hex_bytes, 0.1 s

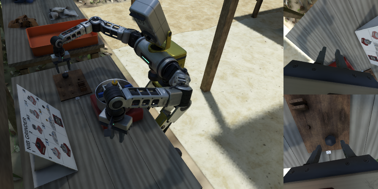R -495 915 1224, 0 100 0, -85 0 -52, 62. L -73 709 525, 0 100 0, -92 0 40, 30. Base. Camera 990, 2 68 74, 100 -3 0

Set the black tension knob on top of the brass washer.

8047FB84E80180081C6F6800800800800800800B97800800800
